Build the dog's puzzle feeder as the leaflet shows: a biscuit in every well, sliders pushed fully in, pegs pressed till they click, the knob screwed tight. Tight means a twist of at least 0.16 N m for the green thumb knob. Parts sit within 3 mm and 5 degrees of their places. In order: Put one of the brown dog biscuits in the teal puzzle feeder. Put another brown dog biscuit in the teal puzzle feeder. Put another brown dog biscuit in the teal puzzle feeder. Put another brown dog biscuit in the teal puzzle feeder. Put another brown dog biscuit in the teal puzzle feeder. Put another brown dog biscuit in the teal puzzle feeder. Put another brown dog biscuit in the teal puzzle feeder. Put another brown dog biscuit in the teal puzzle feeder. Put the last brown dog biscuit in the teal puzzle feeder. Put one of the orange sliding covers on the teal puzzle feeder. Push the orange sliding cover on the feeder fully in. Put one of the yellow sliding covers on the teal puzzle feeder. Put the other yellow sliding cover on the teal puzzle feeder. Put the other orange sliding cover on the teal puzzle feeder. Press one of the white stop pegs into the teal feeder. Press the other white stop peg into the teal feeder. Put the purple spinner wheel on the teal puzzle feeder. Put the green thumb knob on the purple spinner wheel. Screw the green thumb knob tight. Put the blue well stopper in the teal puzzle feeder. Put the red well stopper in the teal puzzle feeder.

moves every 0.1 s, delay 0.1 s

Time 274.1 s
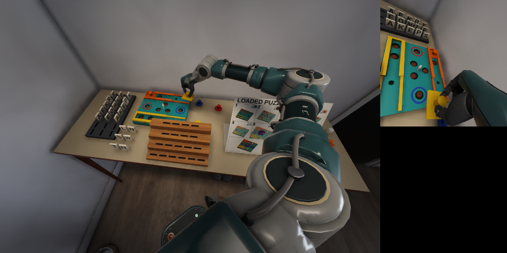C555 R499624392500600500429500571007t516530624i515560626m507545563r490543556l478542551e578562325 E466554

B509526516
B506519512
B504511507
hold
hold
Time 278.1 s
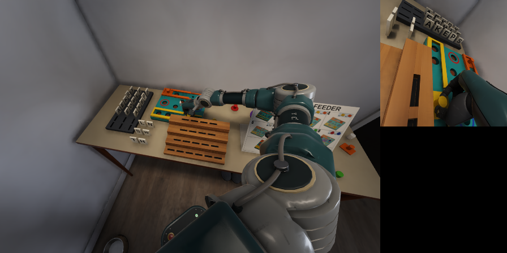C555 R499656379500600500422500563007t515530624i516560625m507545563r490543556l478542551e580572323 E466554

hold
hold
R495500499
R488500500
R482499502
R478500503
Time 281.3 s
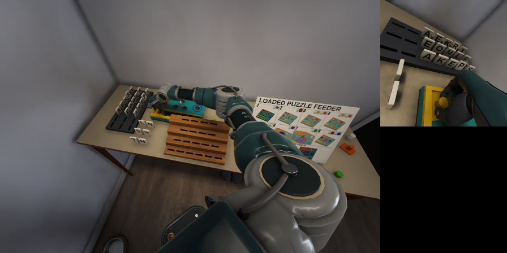C555 R451657389500600500422500562010t514527624i516561625m507545563r490543556l478542551e536582333 E465554

Rt501495500i500507500m500500502r500499501l500499501
Rt500494500i499508500r500497503l500500503
Rt500496500m500499507r500498506l500499504
Rt500501500m500500506l501497504
Rm500500506r500500503l501498504
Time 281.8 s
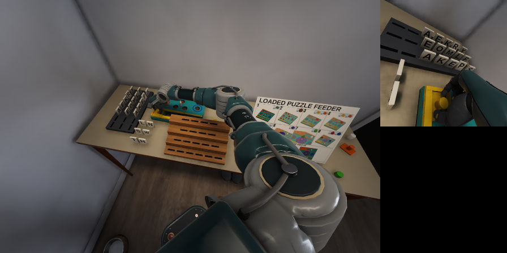C555 R451657389500600500421500562020t515522624i515570625m507544567r490540561l478541555e537582332 E466554

Rr500500502l501499504
Rr500500502
Rm499500502r500500502
Rr500500502
Rm500500502r500500502
hold
Re498505498
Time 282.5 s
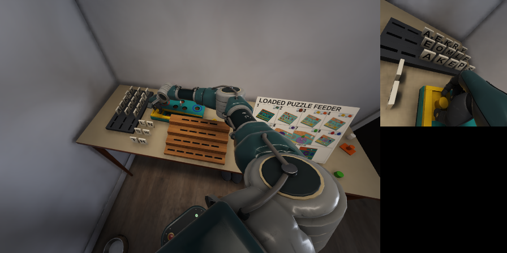C555 R451657389500600500422500562018t515524624i515570625m506544573r490540565l479539559e537582332 E466554

Rm500500501e499512495
R500500498e499518492
Re498520491
Re496519490
Re495519490
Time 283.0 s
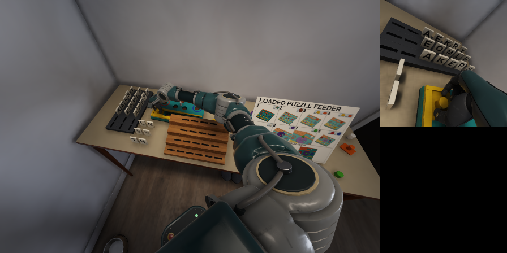C555 R451657389500600500421500562018t515524624i515571625m507544574r490540566l479539559e537589330 E466554

R500500498e494519489
Re493518489
Re491517489
R500500498e490517488
Re488517488
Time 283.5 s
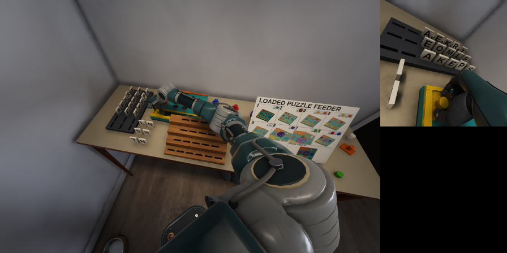C555 R451657389500600500421500562018t515524624i515571625m507544574r490540566l479539559e535599324 E466554

Re487516488
Re489512490
R500500498
hold
hold
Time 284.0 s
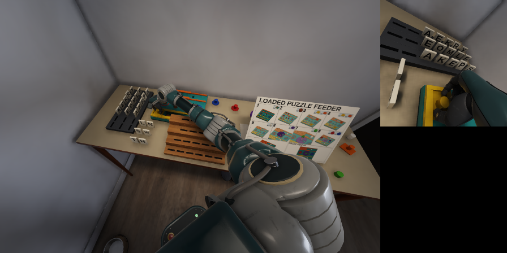C555 R451657389500600500421500562018t515524624i515571625m507544574r490540566l479539559e530606318 E466554

hold
R500490499500500499500
R501481499t500498500i500501500
R503474498500501500500
R508472497500502500500
